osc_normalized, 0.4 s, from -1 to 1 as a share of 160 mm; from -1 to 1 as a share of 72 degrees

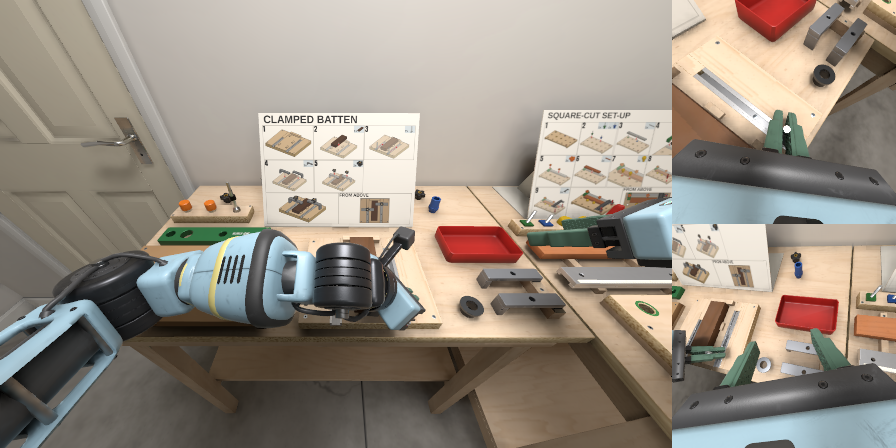R 472 -341 188, 67 26 -70, 37 -93 0, 72. L 450 -137 45, 32 -62 -72, -89 -46 0, 6. Base. Head 0 40. Camera 216 0 419, 77 0 -64, 0 -100 0

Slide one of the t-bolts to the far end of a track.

[0.000, 0.000, 0.000, 0.000, 0.000, 0.000, -0.31, 0.224, 0.008, 0.000, 0.000, 0.000, 0.000, 1.00, 0.000, 0.000, 0.000, 0.000, 0.000]
